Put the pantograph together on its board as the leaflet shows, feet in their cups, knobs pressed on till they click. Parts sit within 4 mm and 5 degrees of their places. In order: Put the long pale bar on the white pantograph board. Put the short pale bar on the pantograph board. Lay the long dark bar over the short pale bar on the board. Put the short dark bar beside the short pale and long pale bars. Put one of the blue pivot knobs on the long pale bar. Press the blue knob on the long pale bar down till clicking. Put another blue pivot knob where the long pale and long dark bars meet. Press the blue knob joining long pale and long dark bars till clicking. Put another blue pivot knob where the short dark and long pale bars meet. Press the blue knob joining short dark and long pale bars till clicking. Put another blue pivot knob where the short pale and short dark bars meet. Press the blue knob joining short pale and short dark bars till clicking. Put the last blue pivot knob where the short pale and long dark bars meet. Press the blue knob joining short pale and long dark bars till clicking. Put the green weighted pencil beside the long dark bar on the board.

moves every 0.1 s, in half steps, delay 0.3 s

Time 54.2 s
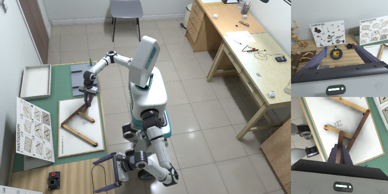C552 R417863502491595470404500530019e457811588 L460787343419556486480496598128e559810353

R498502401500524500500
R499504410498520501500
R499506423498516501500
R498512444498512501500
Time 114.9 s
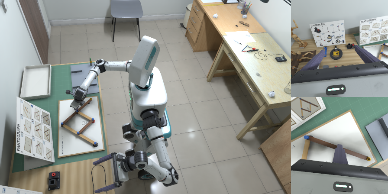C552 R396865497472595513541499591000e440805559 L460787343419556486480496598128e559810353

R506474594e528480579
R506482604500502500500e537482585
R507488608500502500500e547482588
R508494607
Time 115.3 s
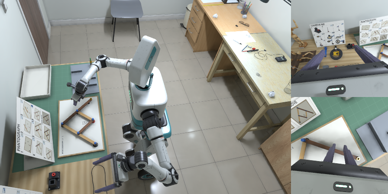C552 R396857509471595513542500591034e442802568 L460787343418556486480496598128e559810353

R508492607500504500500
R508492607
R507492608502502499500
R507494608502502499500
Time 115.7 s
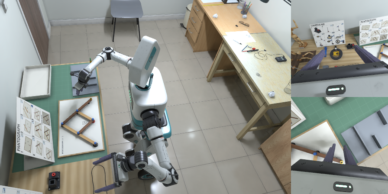C552 R398854533471595513543500590034e452798587 L460787343418556486480496598128e559810353

R507492608
R508492610501504502500
R507492608
R507492608
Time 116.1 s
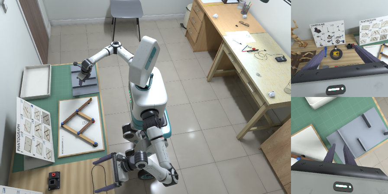C552 R399852556471595514544500590034e466794602 L460787343418556486480496598128e559810353

R507492608500502500500
R507492608500504500500
R508492607
R508492607503502500500
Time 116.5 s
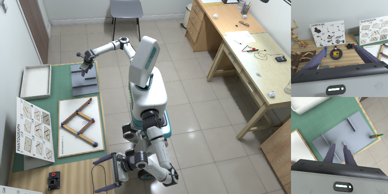C552 R400850580471594515546500589034e481790611 L460787343418556486480496598128e559810353

R507492608503504500500
R507492608
R508494607
R508498597501502502500
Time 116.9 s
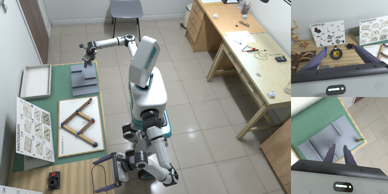C552 R402849603471594516548500588034e492786615 L460787343418556486480496598128e559810353

R506502584
R503510560500502500500
R502516539
R501518517
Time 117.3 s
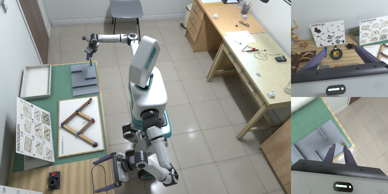C552 R403848625471594516549500587034e498784617 L460787343418556486480496598128e559810353

R501516504
R500510500
hold
hold
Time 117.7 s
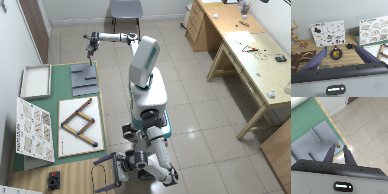C552 R404851633471594516550500587034e498784617 L460787343418556486480496598128e559810353

R500510500
R500524497
R500540497
R499550498
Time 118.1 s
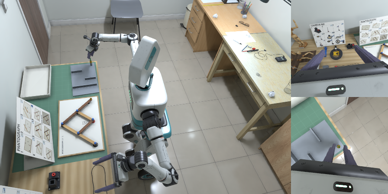C552 R404852633471594516550500587034e498784617 L460787343418556486480496598128e559810353

R500550500
R500542500
R500530500
R500520500
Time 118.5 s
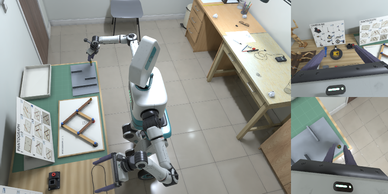C552 R404861632471594516550500587034e497785617 L460787343418556486480496598128e559810353

R500510500
hold
R500500500
R500500500500500500466
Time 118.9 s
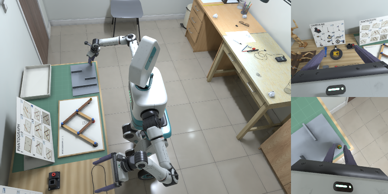C552 R404867632471594516550500587034e496786616 L460787343418556486480496598128e559810353

hold
hold
hold
hold
hold
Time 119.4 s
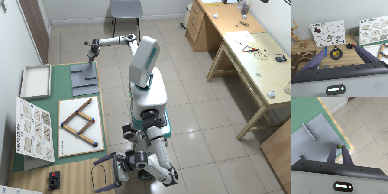C552 R404867632471594516550500587017e496786616 L460787343418556486480496598128e559810353

R500488500
R500474500
R500456500
R500446497
R502448489
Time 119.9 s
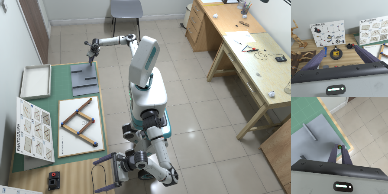C552 R404865632471594516550500587017e496786616 L460787343418556486480496598128e559810353

R505460476502502499500
R507472452
R508480428500502500500
R513488408
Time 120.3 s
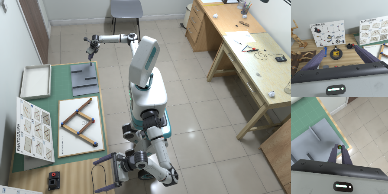C552 R404855631471594517550500587017e498784617 L460787343418556486480496598128e559810353

R515494398500504500500
R515498394
R513500392497504500500
R513502392
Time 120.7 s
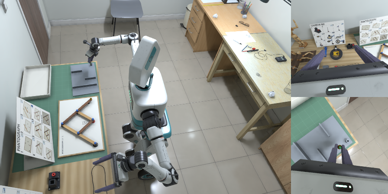C552 R406851614471594518551499586017e500783617 L460787343418556486480496598128e559810353

R512502393499502498500
R515500394500504500500e450516488
R515500394500504500500e444514482
R513500392e433516475
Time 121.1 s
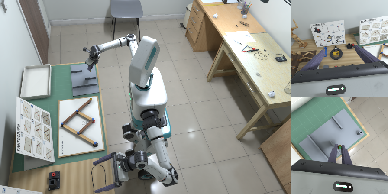C552 R410851591472594518554500584017e495785616 L460787343419556486480496598128e559810353

R513502392499504498500
R515500394
R515500394498504501500
R515502394
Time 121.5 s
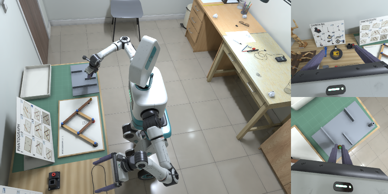C552 R413851567472594520556499583017e483789612 L460787343419556486480496598128e559810353

R513502395499504498500
R510506404
R510508417500502500500e441506439
R510514440e459494453
